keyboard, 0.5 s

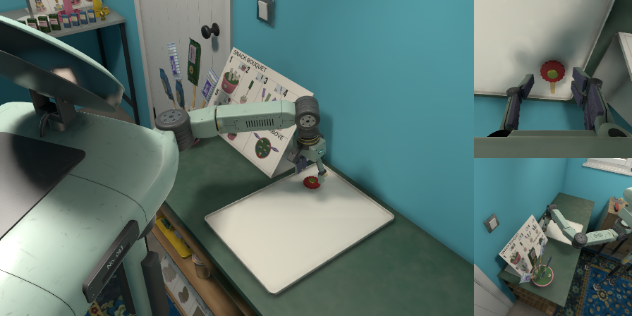R 233 865 1051, 17 97 15, -67 0 74, 68. Base. Camera 923, 0 61 79, 100 0 0

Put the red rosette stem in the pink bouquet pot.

> d3 f25 w2
